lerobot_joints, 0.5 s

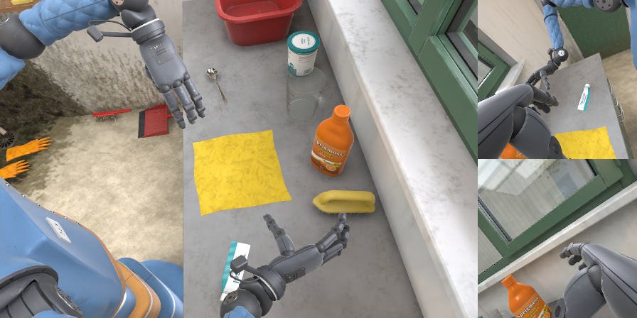R joints -3 110 -37 132 138 57 35, 467 -433 1132, 84 49 -24, 53 -84 14, 96, tips 16 -28 115, 31 120 115, 6 121 116, -19 121 112. L joints 104 5 -75 66 118 -81 -41, 468 -84 1249, 0 -1 -100, 28 96 0, 96, tips 17 13 122, 29 -106 123, 6 -107 125, -18 -107 121. Torso joints 431. Camera 212 -523 1764, 38 39 -84, 63 -77 -7
{"right_j1.pos": -2.9, "right_j2.pos": 110.0, "right_j3.pos": -36.7, "right_j4.pos": 131.9, "right_j5.pos": 138.5, "right_j6.pos": 56.9, "right_j7.pos": 35.5, "right_grip.pos": 100, "right_thumb_x.pos": 16.4, "right_thumb_y.pos": -27.9, "right_thumb_z.pos": 114.8, "right_index_x.pos": 30.6, "right_index_y.pos": 119.8, "right_index_z.pos": 114.8, "right_middle_x.pos": 5.6, "right_middle_y.pos": 121.3, "right_middle_z.pos": 115.7, "right_ring_x.pos": -19.5, "right_ring_y.pos": 121.0, "right_ring_z.pos": 111.7, "left_j1.pos": 103.8, "left_j2.pos": 5.3, "left_j3.pos": -74.7, "left_j4.pos": 66.2, "left_j5.pos": 118.3, "left_j6.pos": -80.8, "left_j7.pos": -41.0, "left_grip.pos": 100, "left_thumb_x.pos": 16.9, "left_thumb_y.pos": 12.7, "left_thumb_z.pos": 122.0, "left_index_x.pos": 29.1, "left_index_y.pos": -106.0, "left_index_z.pos": 123.5, "left_middle_x.pos": 5.6, "left_middle_y.pos": -106.9, "left_middle_z.pos": 124.6, "left_ring_x.pos": -18.0, "left_ring_y.pos": -107.0, "left_ring_z.pos": 121.0, "t1.pos": 431.0}

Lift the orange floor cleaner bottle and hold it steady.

{"right_j1.pos": 3.5, "right_j2.pos": 93.9, "right_j3.pos": -37.5, "right_j4.pos": 123.5, "right_j5.pos": 139.7, "right_j6.pos": 63.5, "right_j7.pos": 26.7, "right_grip.pos": 100, "right_thumb_x.pos": 16.5, "right_thumb_y.pos": -28.0, "right_thumb_z.pos": 114.8, "right_index_x.pos": 30.4, "right_index_y.pos": 119.8, "right_index_z.pos": 114.7, "right_middle_x.pos": 5.6, "right_middle_y.pos": 121.3, "right_middle_z.pos": 115.6, "right_ring_x.pos": -19.4, "right_ring_y.pos": 121.4, "right_ring_z.pos": 111.9, "left_j1.pos": 103.6, "left_j2.pos": 5.4, "left_j3.pos": -74.8, "left_j4.pos": 66.3, "left_j5.pos": 118.2, "left_j6.pos": -80.7, "left_j7.pos": -41.0, "left_grip.pos": 100, "left_thumb_x.pos": 16.9, "left_thumb_y.pos": 12.6, "left_thumb_z.pos": 122.0, "left_index_x.pos": 29.1, "left_index_y.pos": -106.0, "left_index_z.pos": 123.5, "left_middle_x.pos": 5.6, "left_middle_y.pos": -106.9, "left_middle_z.pos": 124.6, "left_ring_x.pos": -18.0, "left_ring_y.pos": -107.0, "left_ring_z.pos": 121.0, "t1.pos": 432.1}
